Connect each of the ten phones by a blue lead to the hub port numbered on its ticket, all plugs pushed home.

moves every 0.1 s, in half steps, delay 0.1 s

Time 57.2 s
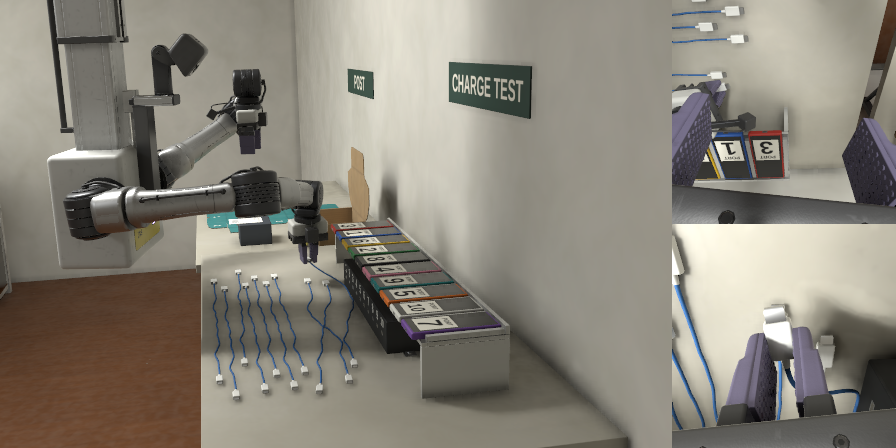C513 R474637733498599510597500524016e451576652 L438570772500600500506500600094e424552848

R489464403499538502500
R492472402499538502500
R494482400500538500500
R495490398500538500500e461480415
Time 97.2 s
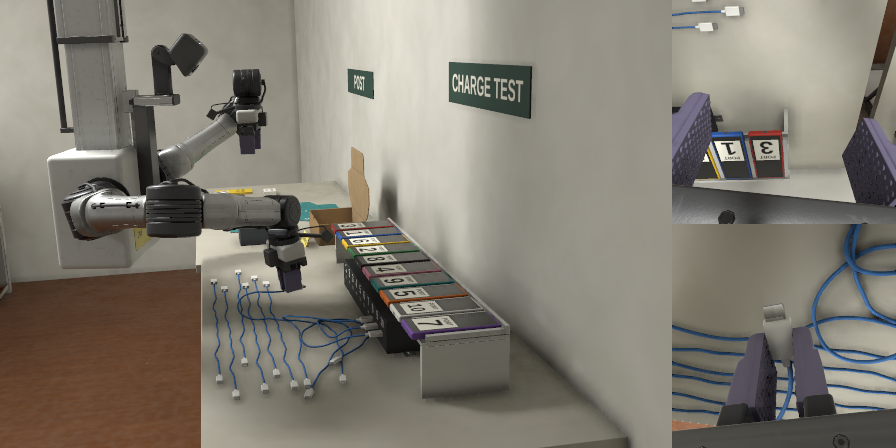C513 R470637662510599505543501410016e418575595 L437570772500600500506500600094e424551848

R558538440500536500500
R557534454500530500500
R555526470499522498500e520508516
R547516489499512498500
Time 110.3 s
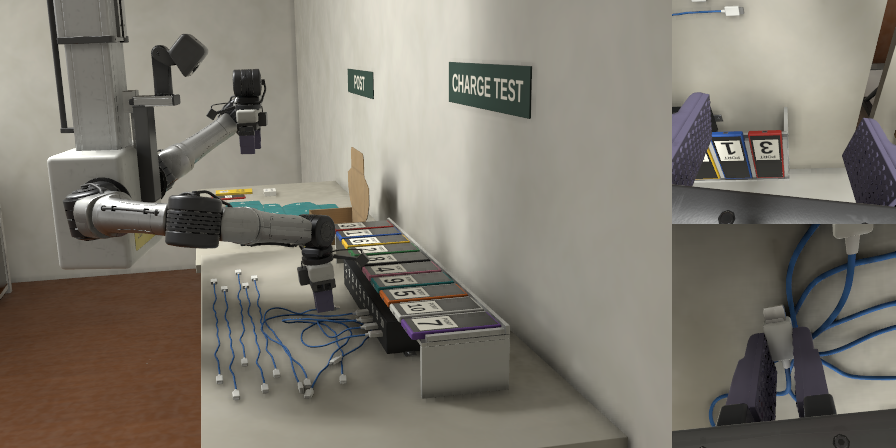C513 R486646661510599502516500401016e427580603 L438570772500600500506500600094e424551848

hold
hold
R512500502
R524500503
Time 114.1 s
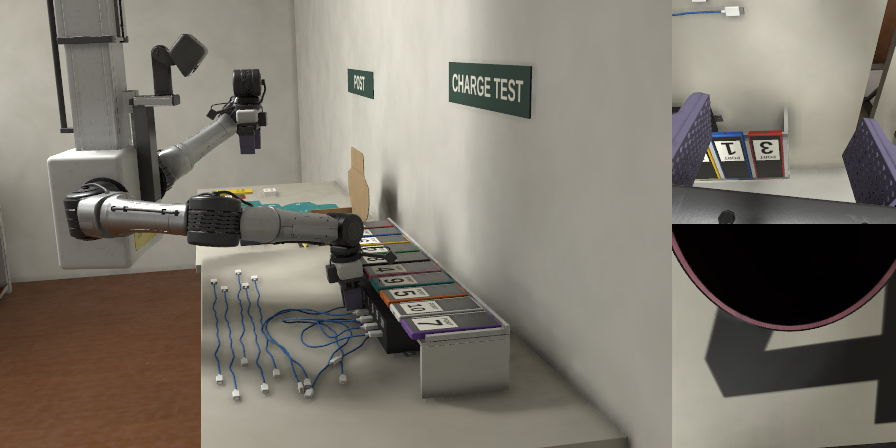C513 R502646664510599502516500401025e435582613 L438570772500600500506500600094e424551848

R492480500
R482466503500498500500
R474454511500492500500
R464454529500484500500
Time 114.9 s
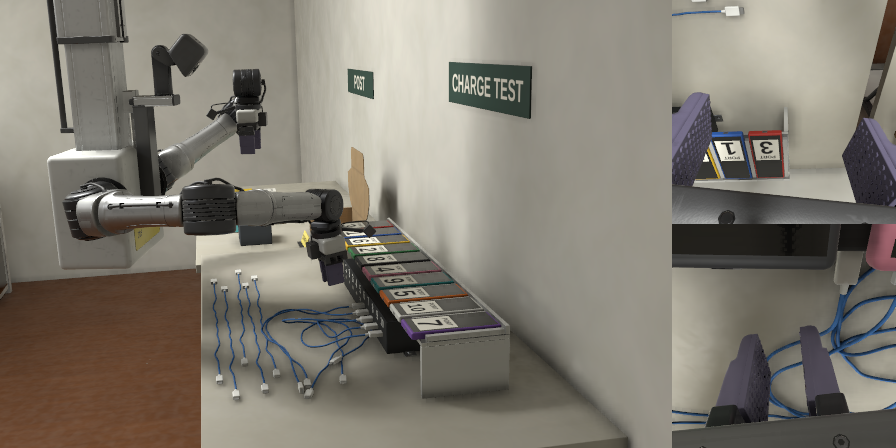C513 R489633678510599504541500409025e434575612 L438570772500600500506500600094e424551848

R452484571500464500500
R450490571500462500500e515488525
R450494569502462501500e516486530
R450498569502464501500e517490532
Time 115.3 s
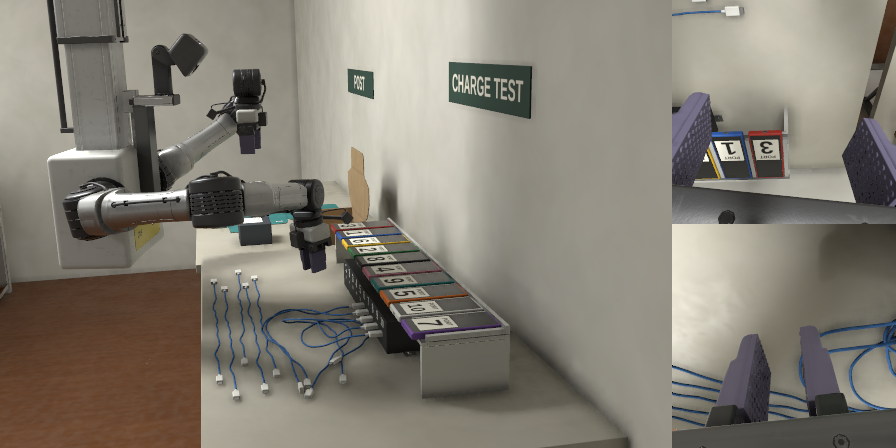C513 R478630693508599507565500424025e437572618 L438570772500600500506500600094e424551848

R450502569500464500500e519498533
R450502571500464500500
R450506571499464502500
R450508571500464500500
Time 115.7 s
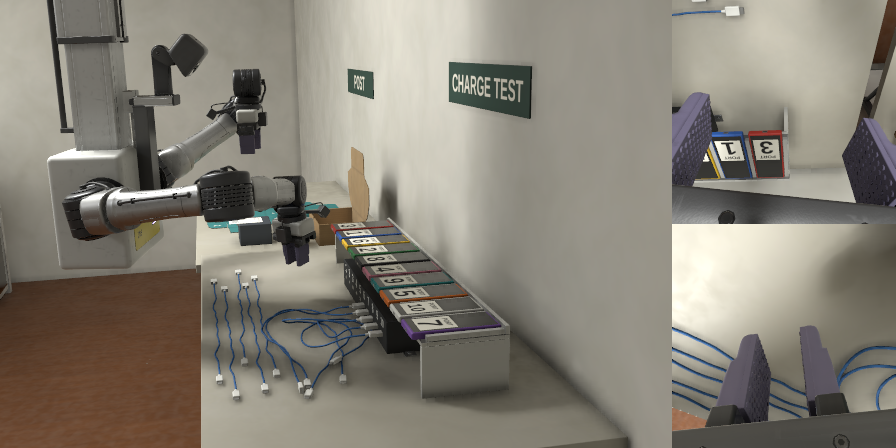C513 R467631708506599508583500445025e442572626 L438570772500600500506500600094e424551848

R450508571500464500500
R450506571502464501500
R450506571502464501500
R450506571500462500500
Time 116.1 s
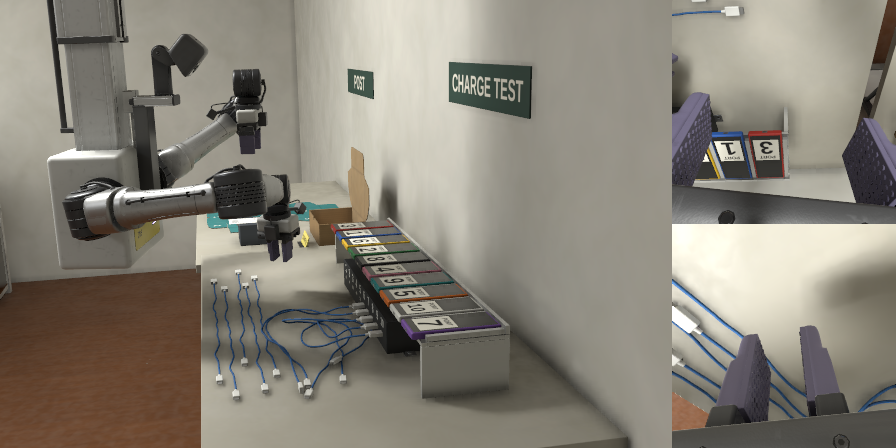C513 R456633723503599510595500469025e447574638 L438570772500600500506500600094e424551848

R450508571500462500500
R450508571500464500500e515498567
R448508570500464500500
R453506565500468500500
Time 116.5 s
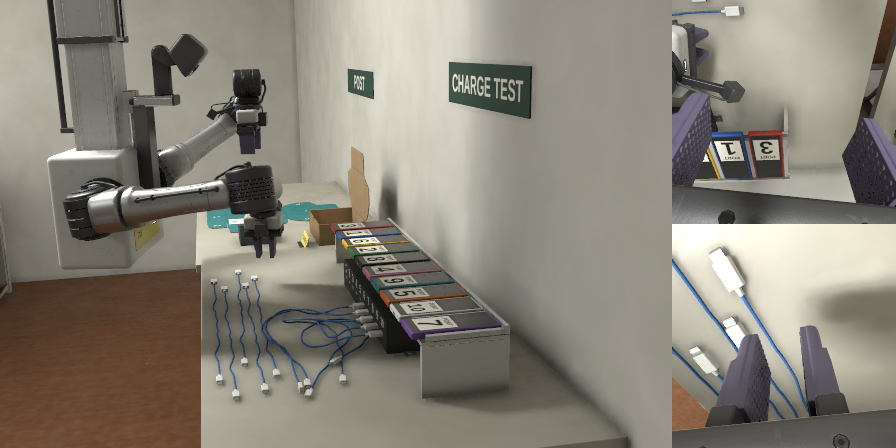C513 R445634739501599510600499497025e451574654 L438570772500600500506500600094e424551848

R458506556499472502500
R468504543499478502500
R479502529502484501500
R489500516502490501500
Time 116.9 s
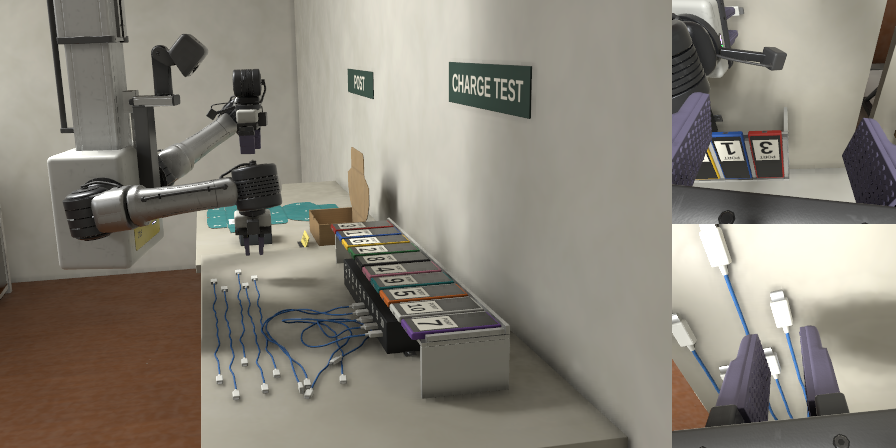C513 R438635749498599510599500514025e452575665 L438570772500600500506500600094e424551848

R496500505
hold
hold
R502512494
R502528488
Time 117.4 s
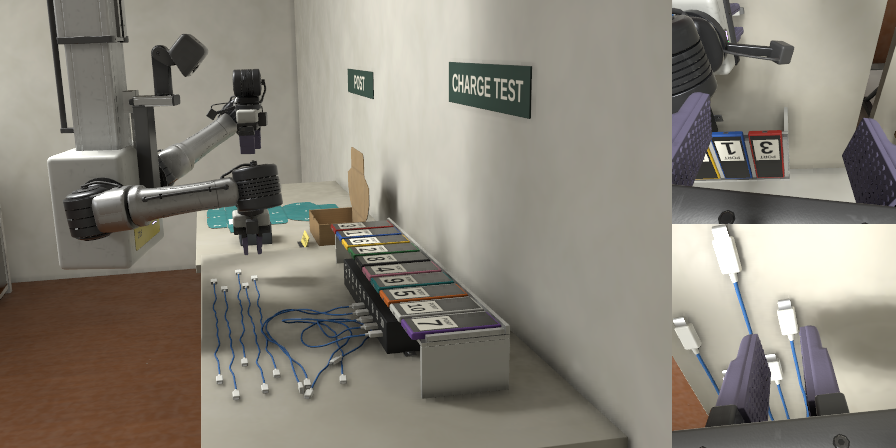C513 R437635749498599510599500516025e452576665 L438570772500600500506500600094e424551848

R502546480
R505556476501500498500
R504552480
R502544486
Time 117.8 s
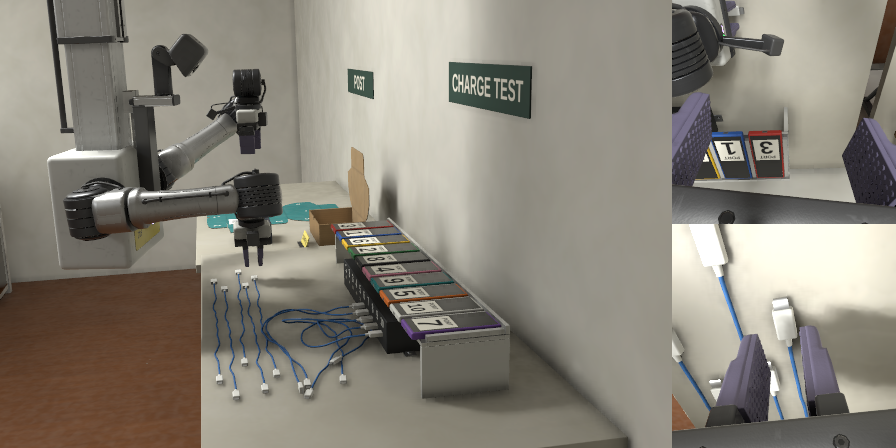C513 R438646745498599510599500516025e452582661 L438570772500600500506500600094e424551848

R502534494
R501528498
R500516500
hold
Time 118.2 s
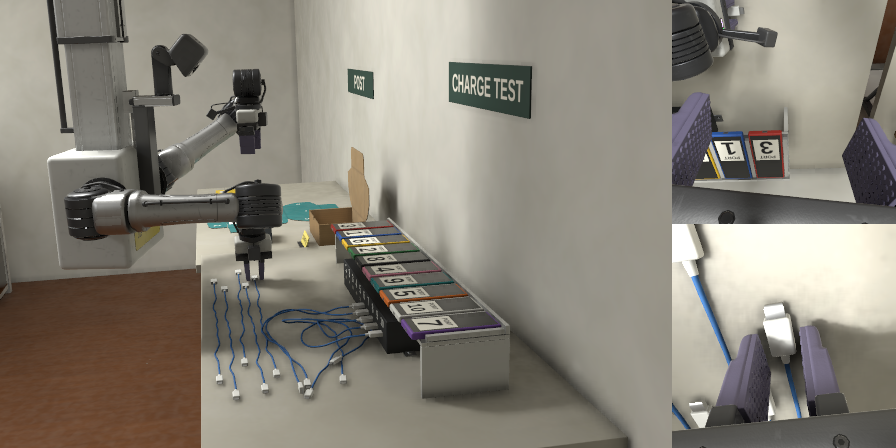C513 R438653744498599511599500516025e452586661 L438570772500600500506500600094e424551848

hold
R500498500500500500475
hold
R500500500
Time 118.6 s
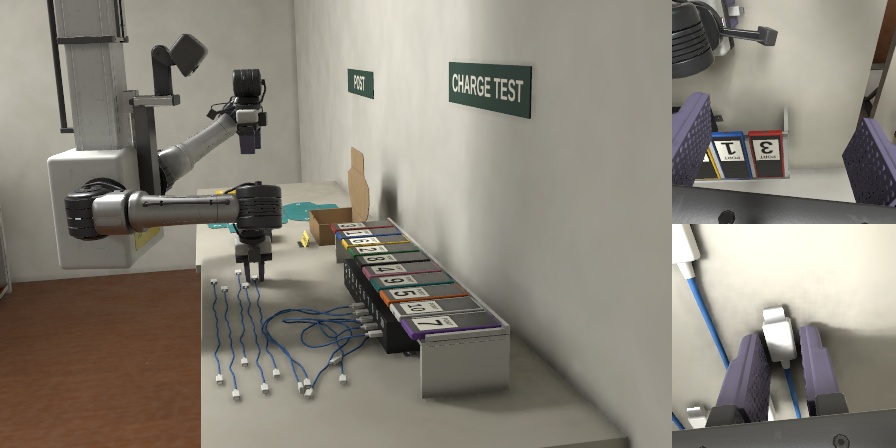C513 R438653744499599511599500516025e452586661 L438570772500600500506500600094e424551848

hold
hold
hold
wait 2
R498486499
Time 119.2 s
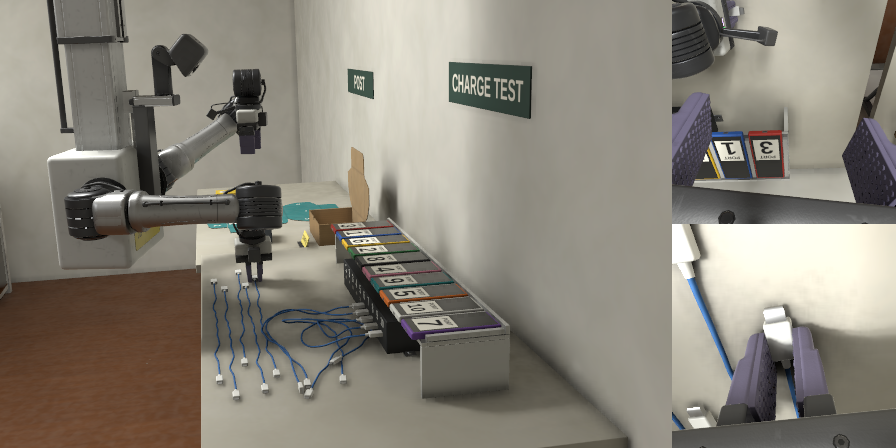C513 R438653744499599511599500516016e452586661 L438570772500600500506500600094e424551848

R497472497
R502458486500508500500
R507452475500518500500
R516448461500526500500e492460456
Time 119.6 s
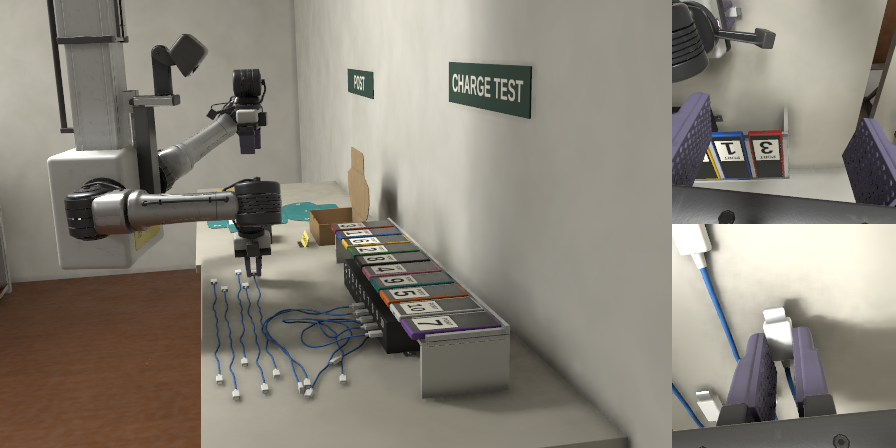C513 R438646742499599511599500512016e452581657 L438570772500600500506500600094e424551848

R521450450499534502500e488458448
R525454443499538502500e485464439
R527458439500538500500
R527466437498538499500
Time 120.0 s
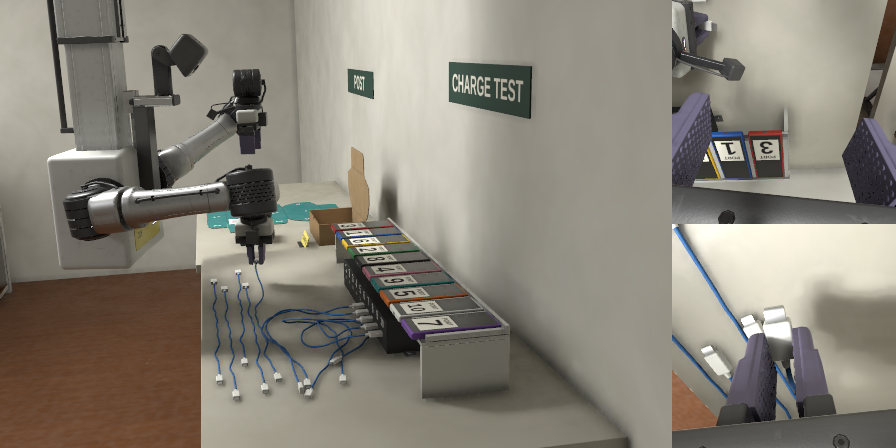C513 R443636731501599511599500486016e449573644 L438570772500600500506500600094e424552848

R528478435498536499500
R528488435500536500500
R526494435500538500500
R524500432500538500500
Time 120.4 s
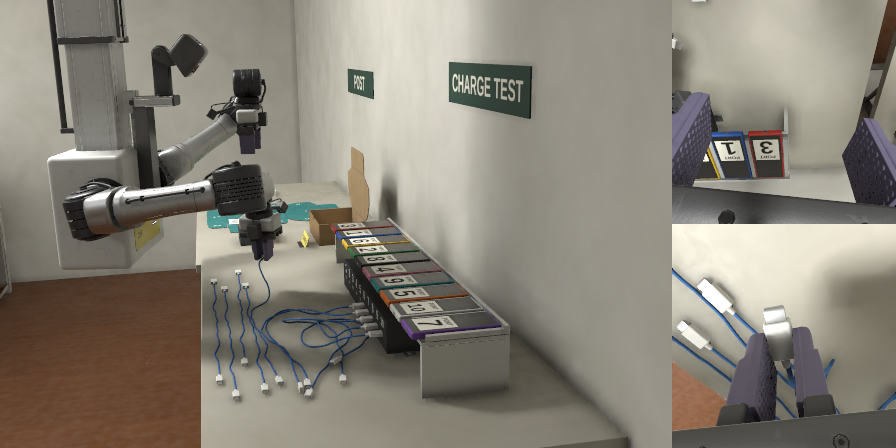C513 R449631717504599510591500459016e444571630 L438570772500600500506500600094e424552848

R525506430500536500500
R528508427500536500500
R528510427500538500500e467500444
R527510429500538500500
